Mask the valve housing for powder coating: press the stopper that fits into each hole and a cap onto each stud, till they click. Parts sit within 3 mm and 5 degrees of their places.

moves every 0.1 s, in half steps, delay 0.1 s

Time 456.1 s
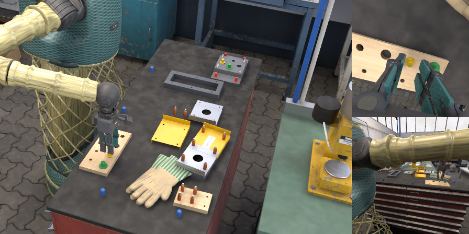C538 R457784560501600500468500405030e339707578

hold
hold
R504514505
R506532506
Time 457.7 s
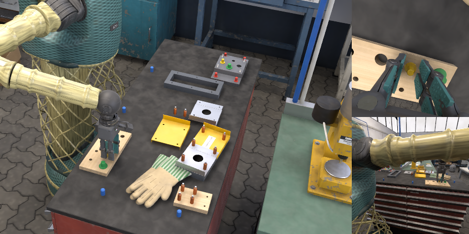C538 R457791561500600500468500405030e341706577

hold
hold
R499500502500500500470
hold
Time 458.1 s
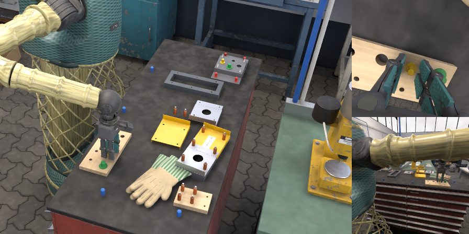C538 R457791561500600500468500405025e341706577

hold
hold
hold
hold
R502482501
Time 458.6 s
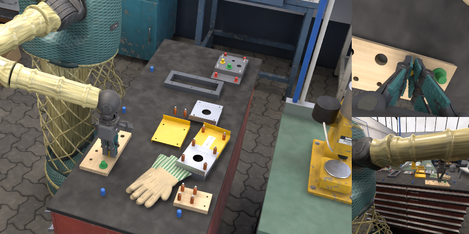C538 R457791561500600500468500405005e341706577

R502454501
R510430515
R528420537e514470499
R546430558
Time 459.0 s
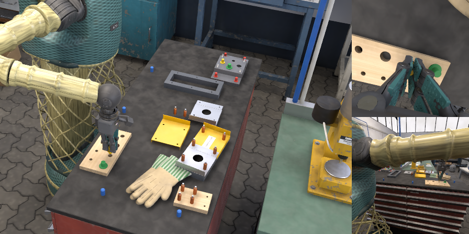C538 R458783562501600500468500405005e340705578

R559454577
R567474588
R569488591e578432494
R569494591e582440496
